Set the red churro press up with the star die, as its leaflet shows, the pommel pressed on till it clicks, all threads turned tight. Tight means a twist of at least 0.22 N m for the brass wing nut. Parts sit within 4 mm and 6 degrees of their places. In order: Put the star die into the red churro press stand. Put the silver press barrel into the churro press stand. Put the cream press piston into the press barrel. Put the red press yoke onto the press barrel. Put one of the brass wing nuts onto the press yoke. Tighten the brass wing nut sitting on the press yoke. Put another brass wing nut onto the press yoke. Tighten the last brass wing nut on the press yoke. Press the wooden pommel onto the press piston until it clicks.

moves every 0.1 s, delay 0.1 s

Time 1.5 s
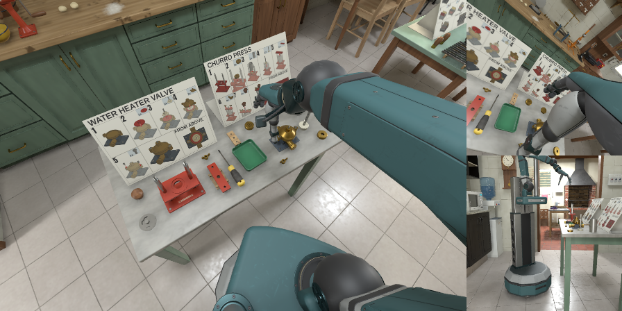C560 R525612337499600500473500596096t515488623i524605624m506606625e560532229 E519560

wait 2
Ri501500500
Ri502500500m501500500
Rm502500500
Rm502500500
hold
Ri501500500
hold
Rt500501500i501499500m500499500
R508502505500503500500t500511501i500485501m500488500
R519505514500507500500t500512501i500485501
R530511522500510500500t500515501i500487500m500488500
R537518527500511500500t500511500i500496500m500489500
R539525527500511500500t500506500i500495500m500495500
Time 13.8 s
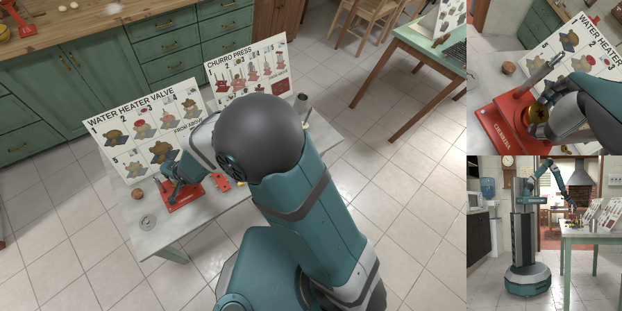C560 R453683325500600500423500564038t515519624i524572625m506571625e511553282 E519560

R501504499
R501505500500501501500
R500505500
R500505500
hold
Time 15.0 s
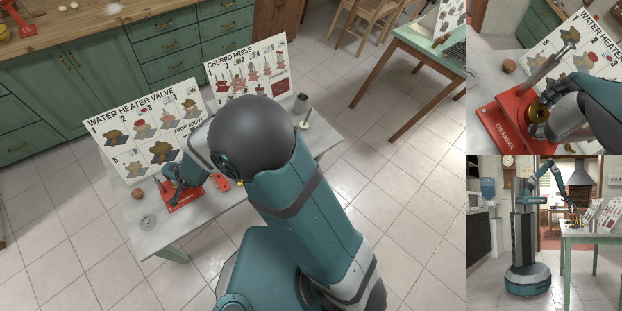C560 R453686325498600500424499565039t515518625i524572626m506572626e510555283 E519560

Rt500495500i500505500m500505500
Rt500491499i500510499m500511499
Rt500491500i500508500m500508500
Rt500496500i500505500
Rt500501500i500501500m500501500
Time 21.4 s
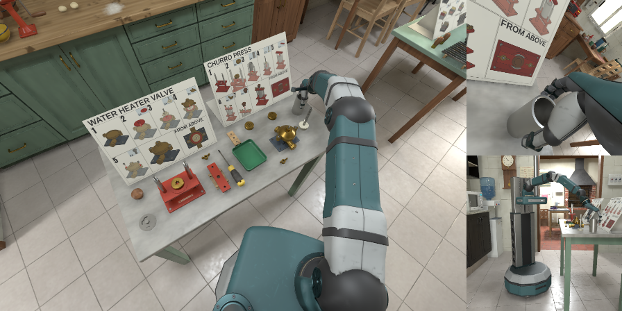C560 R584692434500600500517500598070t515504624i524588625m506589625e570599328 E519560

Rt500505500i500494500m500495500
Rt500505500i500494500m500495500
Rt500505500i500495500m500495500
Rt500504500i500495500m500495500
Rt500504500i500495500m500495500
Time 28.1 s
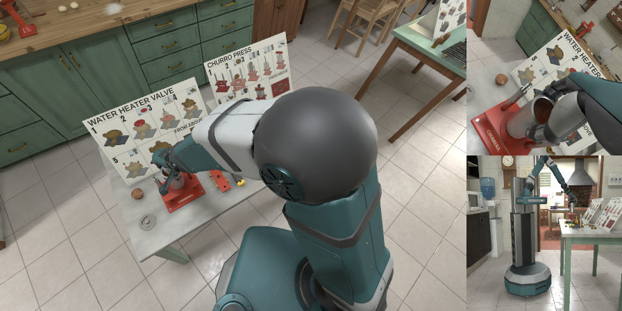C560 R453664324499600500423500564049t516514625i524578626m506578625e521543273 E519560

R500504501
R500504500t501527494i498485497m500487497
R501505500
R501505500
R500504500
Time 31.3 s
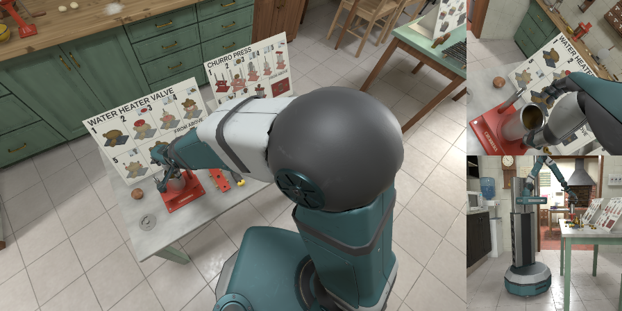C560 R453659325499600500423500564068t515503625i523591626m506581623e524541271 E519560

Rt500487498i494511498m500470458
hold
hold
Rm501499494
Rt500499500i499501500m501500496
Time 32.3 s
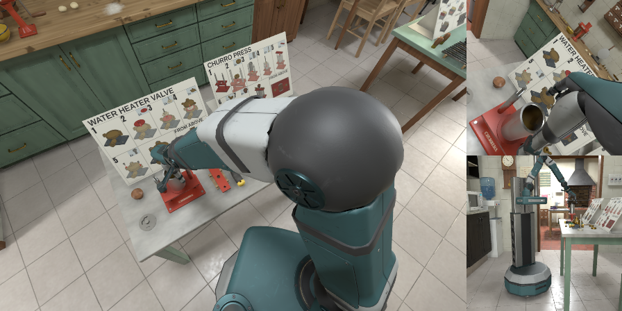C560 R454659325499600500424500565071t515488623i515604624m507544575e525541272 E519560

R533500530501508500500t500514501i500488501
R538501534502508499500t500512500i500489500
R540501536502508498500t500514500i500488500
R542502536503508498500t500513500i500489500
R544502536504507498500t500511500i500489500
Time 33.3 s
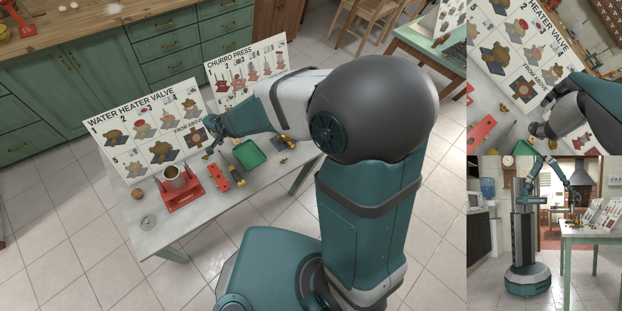C560 R493660359507599509442497581021t515522624i515571625m507544574e537542283 E519560

R546503532504504495500t500503500i500497500m499500500
R547503531504503494500t501510498i501490498m500500498
R547503530504503494500t499496502i498507502m500500501
R548503529504503494500t499496501i499506501
R548504528503503494500
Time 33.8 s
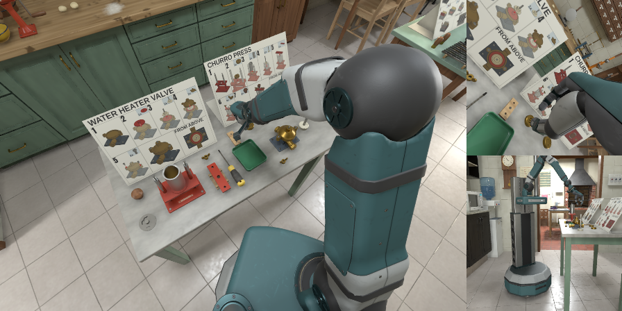C560 R517662376517597514447497585011t516528624i516564625m507544573e543545291 E519560

R548503528503503494500
R549503527503503494500t500499500
R549503525502504495500
R549503524502504495500
R550502524502504495500
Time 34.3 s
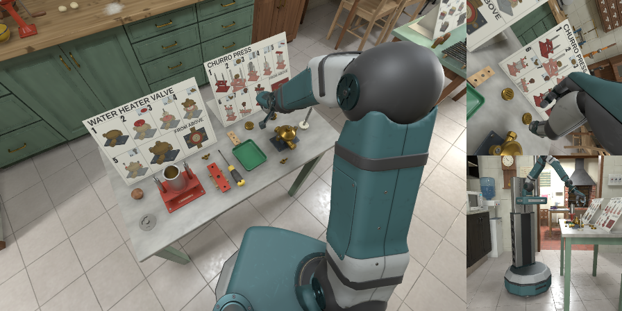C560 R542664390528595517452498588018t515524624i515570625m507544574e551550298 E519560

R550502524502504495500
R550502523501505496500
R549501521501505497500
R546501518501505497500
R541502515501505498500
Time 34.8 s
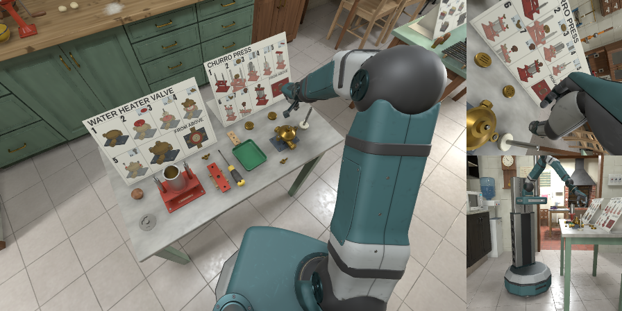C560 R567665402536592516460500591018t515524624i515570625m507544574e560556305 E519560

R535503513501505499500
R526506510500504499500
R518509506
R510506503500501500500
R504502501501501500500
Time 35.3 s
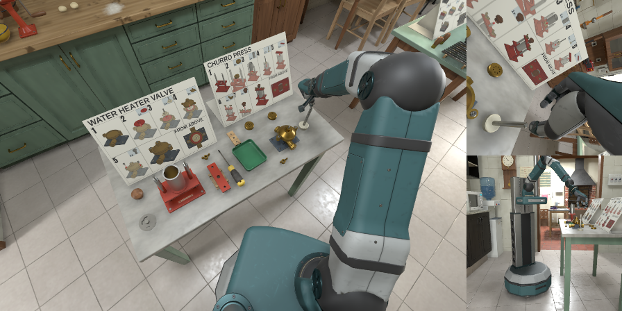C560 R581668408538591513466501594018t515524624i515570625m507544574e565560309 E519560

R501500499
hold
R501502500
R505511501
R509522501500501500500
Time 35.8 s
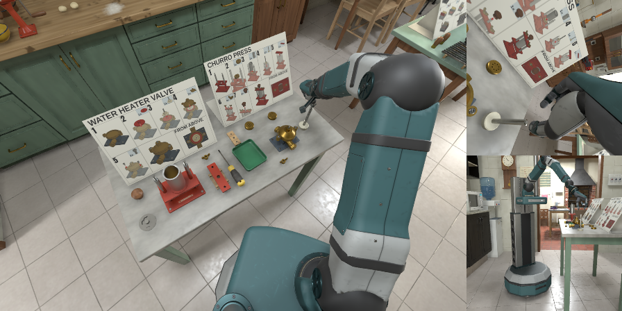C560 R582669408538591514466500594018t515524624i515570625m507544574e565561310 E519560

R510526502500502500500
R510525502
R509519502500501500500
R506515501500501500500
R503508501
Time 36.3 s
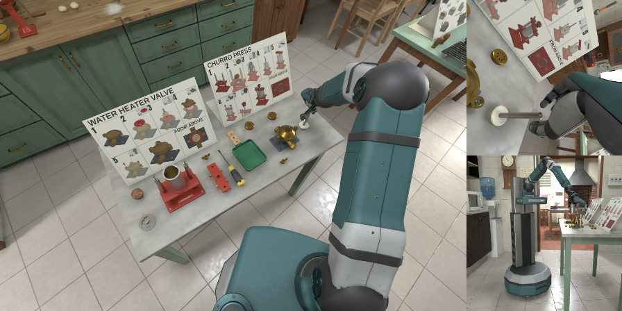C560 R587681409539591513469500595018t515524624i515570625m507544574e568569315 E519560

hold
hold
hold
Rt500505500i500495500
hold
Rt500505500i500495500
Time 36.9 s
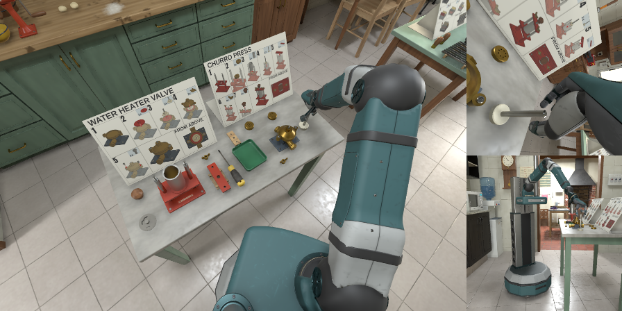C560 R587682409539591513469500595015t515526624i515568625m507544574e568569315 E519560

Rt500504500i500495500
Rt500504500i500495500
Rt500504500i500495500
Rt500504500i501494500
Rt500504500i501494500
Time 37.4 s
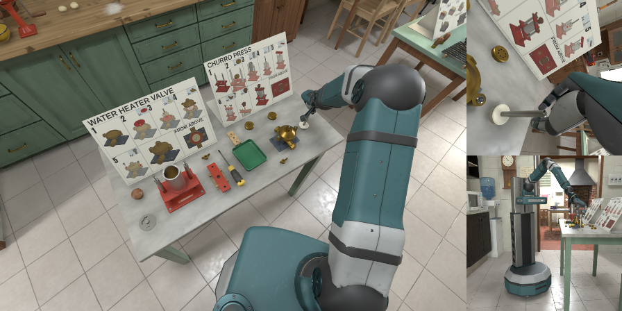C560 R587682409539591513469500595005t515532624i515560626m507544574e568569315 E519560

Rt500504500i501494500
Rt500501499i500498499
Rt500507498i501493497m500500499
Rt501513496i502487495m500500497
Rt502516495i503484494
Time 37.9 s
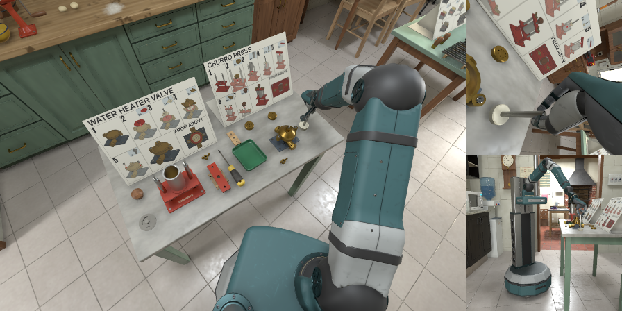C560 R587682409539591513469500595001t515534624i516557625m507544574e568569315 E519560

Rm500500497
Rt502516495m500500497
Rm500500497
Rm500500497
hold
Rm500500497
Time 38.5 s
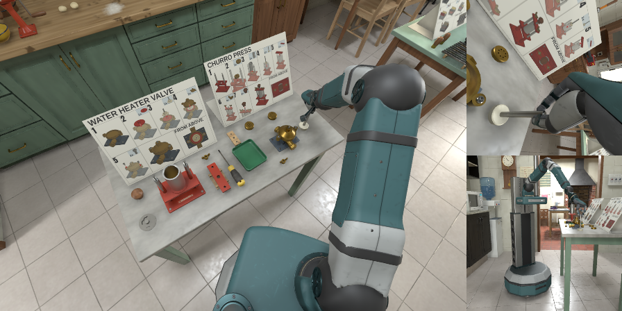C560 R587682409539591513469500595000t516535624i517556625m507544568e568569315 E519560

R500492500
R500477500
R500462500m500500497
R500452499
R500447499
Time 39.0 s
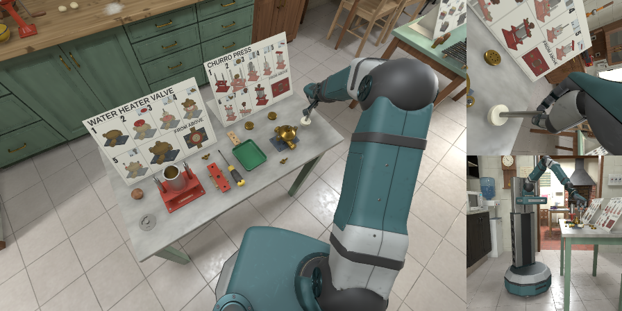C560 R587668409539591513469500595000t516535624i517556626m507544564e567562310 E519560

R501446500
R495449498500499500500
R485455495500498500500
R472467490499496500500
R460482486499493500500
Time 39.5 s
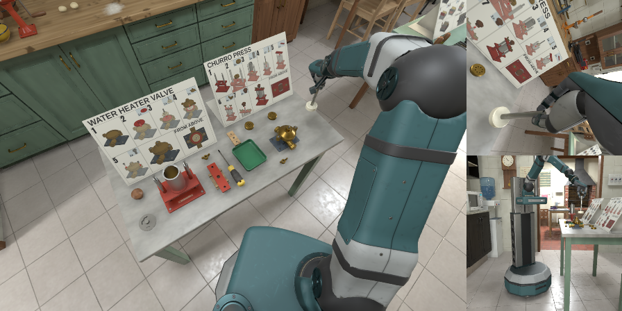C560 R581644407538591514466500594000t516535624i517556626m507544563e563550298 E519560

R452492482500492500500
R450495481500491500500
R450493480500491500500
R450492479499491500500
R450491478499491501500
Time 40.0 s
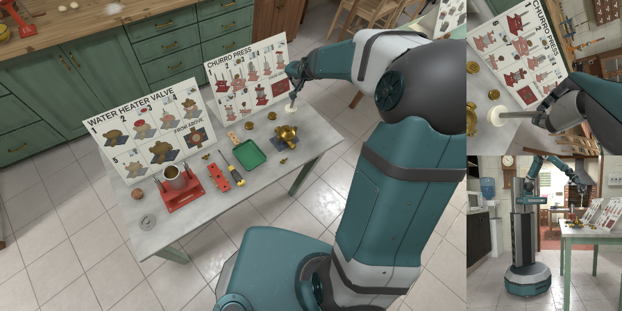C560 R556640397536591520451500587000t516535624i517556626m507544563e555543288 E519560

R450490477500491501500
R450489476500490500500
R451488475499490500500
R452487475499490500500
R452487475500490501500
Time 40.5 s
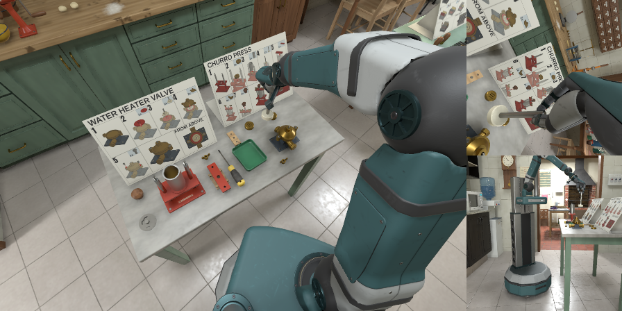C560 R531634384532591526436500577000t516535624i517556626m507544563e549537277 E519560

R453487473500490501500
R453486472499490500500
R454486471499489500500
R454486470500489500500
R454487470500489501500
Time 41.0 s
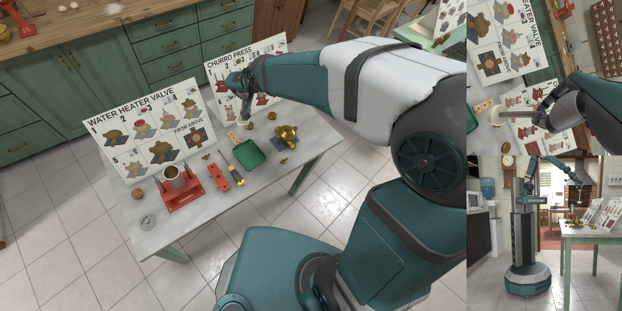C560 R508627370526591532423500563000t516535624i517556626m507544563e547534266 E519560

R454486469500489501500
R455487468499489500500
R456487467499488500500t503516494m500501500
R456488466500488500500
R456488465500488501500
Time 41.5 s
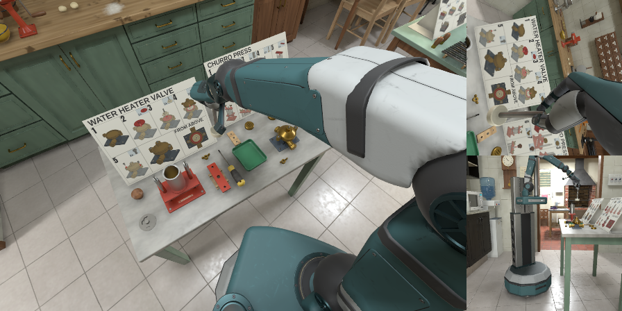C560 R485620354519591537411500546000t516535624i517556626m507545563e547532258 E519560

R457489464499488501500
R457490463499488500500
R458492462499488500500
R459493461500488501500
R461498462500489501500
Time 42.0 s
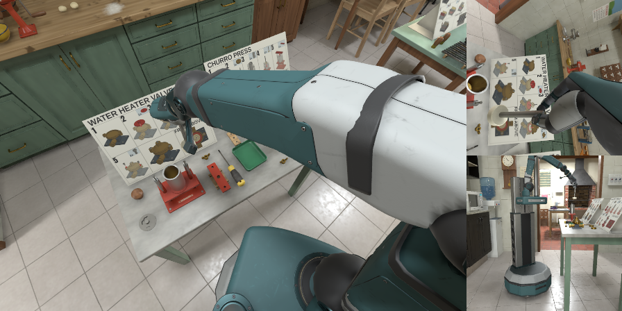C560 R464616335511591540403500526000t516535624i517556626m507545563e546532254 E519560

R464505465499490500500
R472515473499492500500
R484526485
R494529493500498501500
R498525497
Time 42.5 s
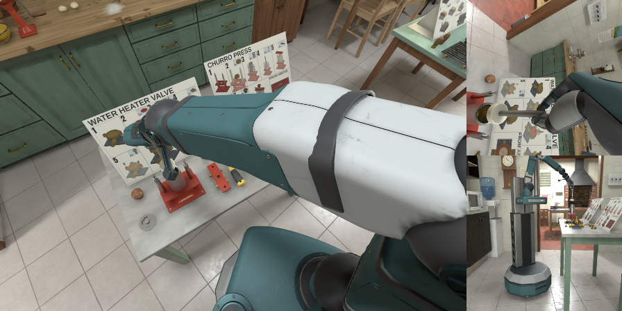C560 R453625324506591540401500514000t516535624i517556626m507545563e541533256 E519560

R499516498
R500507499
hold
R500500500
R500500500
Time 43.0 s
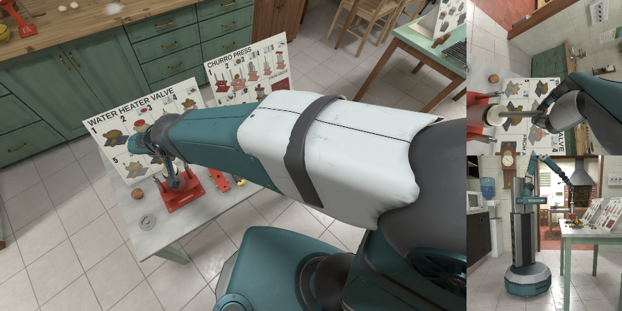C560 R453629324506591541401500514000t516535624i517556626m507545563e539533257 E519560

R500501501
R500502501
R499503502
R499504503500501500500
R500505503
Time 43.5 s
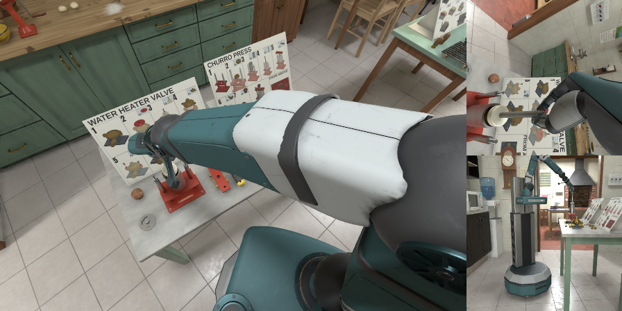C560 R452631325506591540401500515000t516535624i517556626m507545563e538534258 E519560

R500505502
R500504501
R500504500
R500505499
R500506499
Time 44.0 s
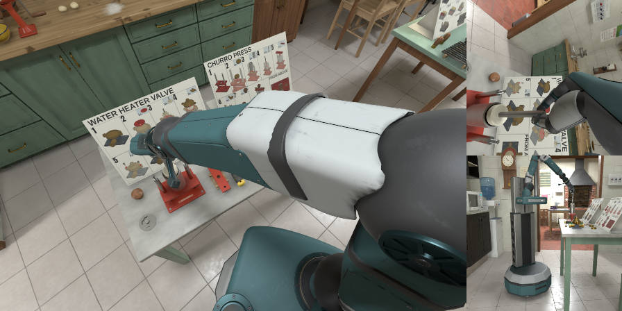C560 R452634325506591540401500515000t516535624i517556626m507545563e536534260 E519560

R500504500
hold
hold
hold
R502511499
R503523498
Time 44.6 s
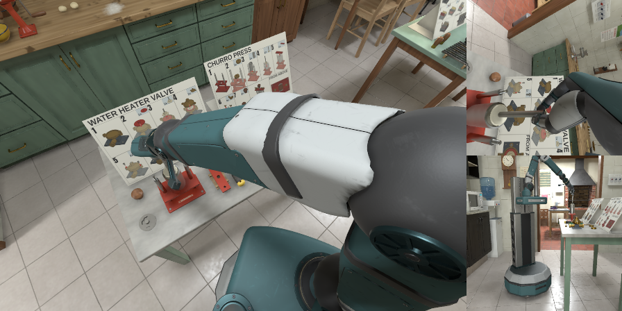C560 R452635325506591541401500515000t516536624i517556626m507545563e535535260 E519560

R502530499
R500530500
R500528499
R500524499
R501518499
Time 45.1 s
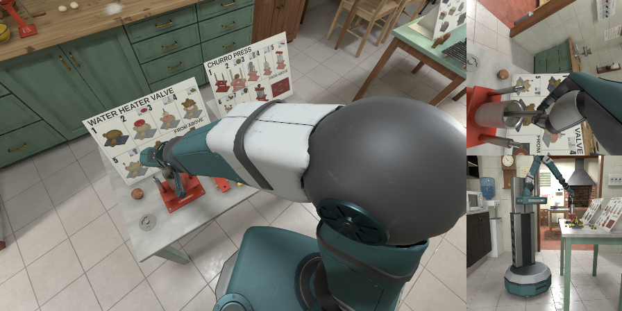C560 R453650325506591540401500515000t516535624i517556626m507545563e527538266 E519560

R501513500
R500507500
hold
hold
hold
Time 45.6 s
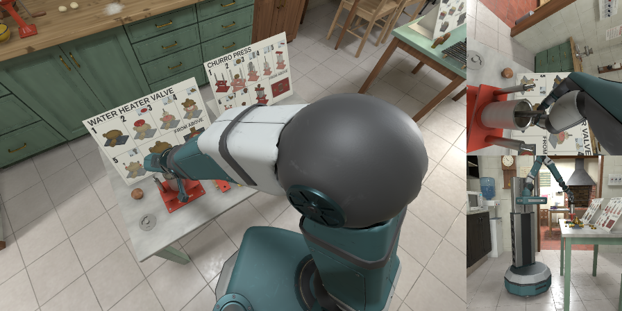C560 R453655325506591540401500515001t516535624i517557626m507545563e525540268 E519560

R500500500
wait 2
R500500500
Rt501509497i501491497
R500501500t500502500i500498500
Rt500498500i500502500
Rt500496500i500504500
Rt500493499i499509499m500500502
Rt500492500i499509500m500501504
Rt500495500i499506500m500499506
Rt499499500m500497506
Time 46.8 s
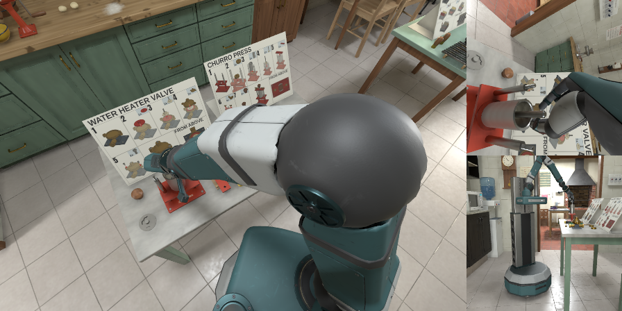C560 R453655325506591540401500515015t516526624i516566626m507545567e525540268 E519560

Rm500499506
Rm499500505
Rm500500502
Rm500500502
hold
E504500
E520499
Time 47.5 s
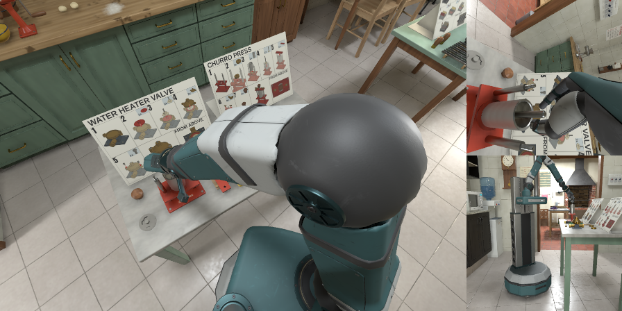C560 R453655325506591540401500515013t515527624i516567626m507543574e525540268 E519560

E548498
E580496
E611494
E636493
E653493
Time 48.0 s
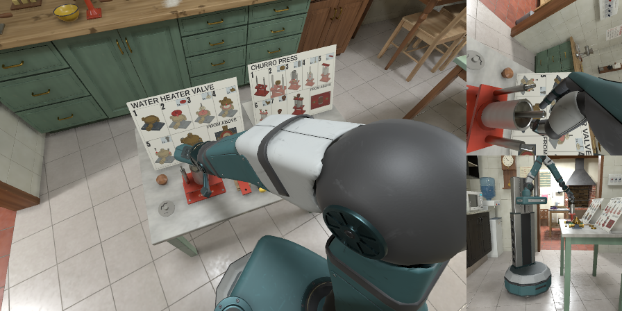C559 R488656337519591536412500548013t515527624i516567626m507543574e537540258 E539559

E660492
E657492
E645493
E624494
E595496
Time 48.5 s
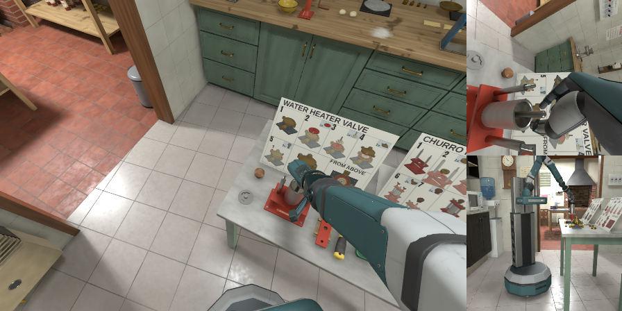C557 R571656315539591510475500597013t515527624i516567626m507543574e547541226 E586557

E561497
hold
hold
hold
hold
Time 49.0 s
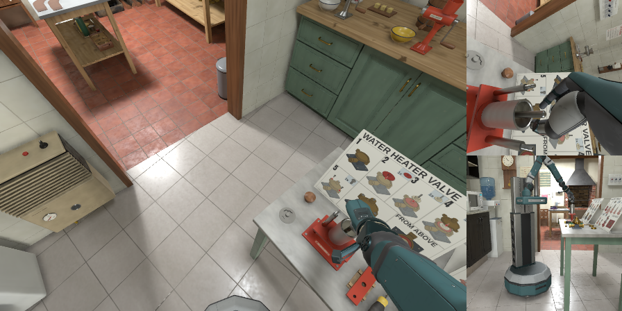C556 R591657294541591499502500600013t515527624i516567626m507543574e544541214 E602556

hold
hold
R499485501t500497501i499503500
R496471503501501501500t500485501i499515500
R490468508503504505500t500484500i499516500
R486474513505507509500i500512500
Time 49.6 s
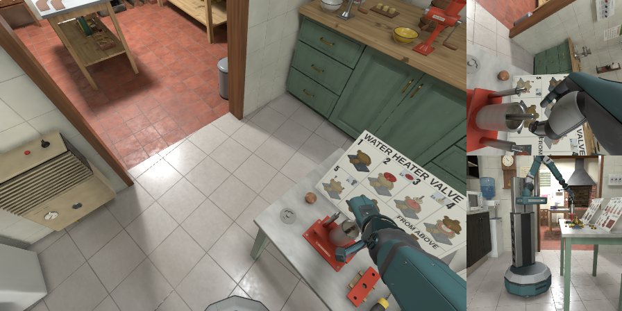C556 R589648295538593500504498600030t515516625i515578626m507544574e541538210 E602556

R487484515506510511500
R488492512507512512500
R490496510507512512500
R491498509507512511500
R491500509507512511500
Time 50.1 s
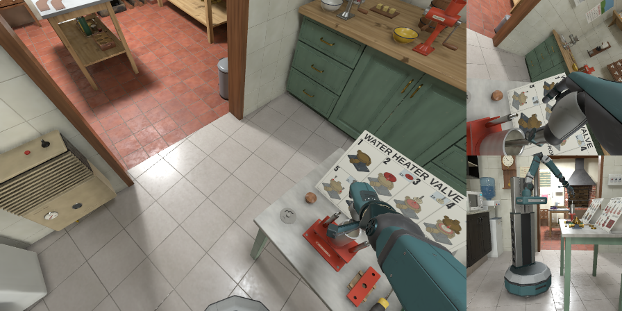C556 R583643302519598506526489596037t515511624i515583626m507544574e539538209 E602556

R491501509507512512500
R491502509506512512500
R490504509506511511500
R489506510506509510500
R489508510505507508500
